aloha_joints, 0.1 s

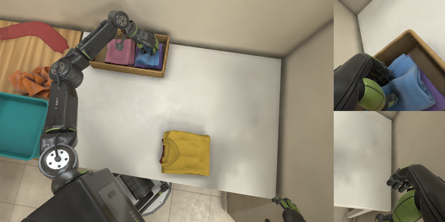R joints 68 75 -53 103 91 -70 3, 480 -351 188, -4 6 -100, 91 41 -1, 60, tips 15 9 124, 21 84 125, 4 85 125, -12 85 122, -28 87 110. L joints 64 62 -58 54 107 -72 -64, 535 480 59, -1 0 -100, -68 74 1, 22, tips 14 -28 124, 22 -65 126, 4 -66 126, -13 -67 122, -29 -69 111. Torso joints 348. Base. Camera 327 60 897, 11 15 -98, 79 -62 0
[1.108, 1.079, -1.006, 0.947, 1.876, -1.252, -1.112, 0.23, 0.014, -0.028, 0.124, 0.022, -0.065, 0.126, 0.004, -0.066, 0.126, -0.013, -0.067, 0.122, -0.029, -0.069, 0.111, 1.193, 1.312, -0.933, 1.792, 1.580, -1.216, 0.046, 0.63, 0.015, 0.009, 0.124, 0.021, 0.084, 0.125, 0.004, 0.085, 0.125, -0.012, 0.085, 0.122, -0.028, 0.087, 0.110, 0.348, 0.000, 0.000, 0.000]

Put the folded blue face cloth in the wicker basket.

[1.102, 1.078, -1.004, 0.946, 1.879, -1.247, -1.116, 0.52, 0.015, -0.014, 0.124, 0.020, -0.081, 0.124, 0.005, -0.079, 0.124, -0.013, -0.075, 0.121, -0.028, -0.078, 0.110, 1.193, 1.312, -0.933, 1.792, 1.580, -1.216, 0.046, 0.63, 0.015, 0.009, 0.124, 0.021, 0.084, 0.125, 0.004, 0.085, 0.126, -0.013, 0.084, 0.121, -0.028, 0.087, 0.110, 0.348, 0.000, 0.000, 0.000]
